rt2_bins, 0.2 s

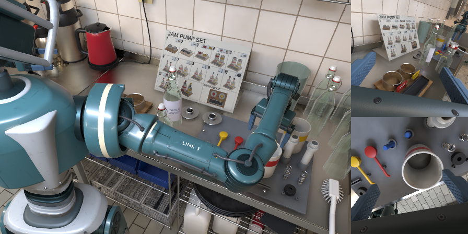R 230 -660 175, 2 2 -100, -59 -80 -3, 108. L 498 167 274, 24 -97 -10, -97 -24 -1, 110. Base. Camera -400 -401 819, 73 6 -68, 7 -100 0

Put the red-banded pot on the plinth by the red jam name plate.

0 117 120 126 129 131 126 5 128 128 128 128 128 128 0 128 128 128
